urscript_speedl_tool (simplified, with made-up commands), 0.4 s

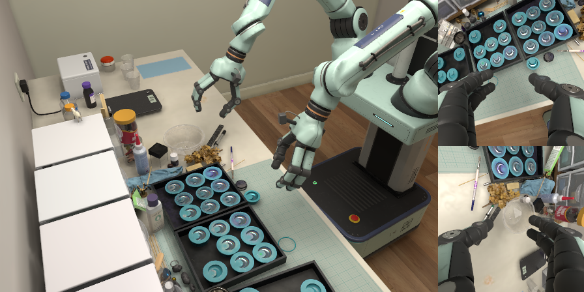R -36 696 1048, -42 88 -21, -87 -46 -17, 70, tips 0 -47 177, 15 45 178, -15 45 178. L 158 698 739, -40 89 -20, -14 16 98, 70, tips 0 47 177, 15 -45 178, -15 -45 178. Camera 1625, -1 63 77, 100 1 0

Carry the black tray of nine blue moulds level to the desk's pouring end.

right: speedl(in_tool([0.160, 0.058, 0.128, -0.24, 0.12, 1.00]), a=5)
right: rq_move(138)
right: set_thumb([0.000, 0.000, 0.000])
right: set_index([0.000, 0.000, 0.000])
right: set_middle([0.000, 0.000, 0.000])
left: speedl(in_tool([0.102, 0.053, 0.120, 0.11, 0.24, 0.22]), a=5)
left: rq_move(138)
left: set_thumb([0.000, 0.000, 0.000])
left: set_index([0.000, 0.000, 0.000])
left: set_middle([0.000, 0.000, 0.000])
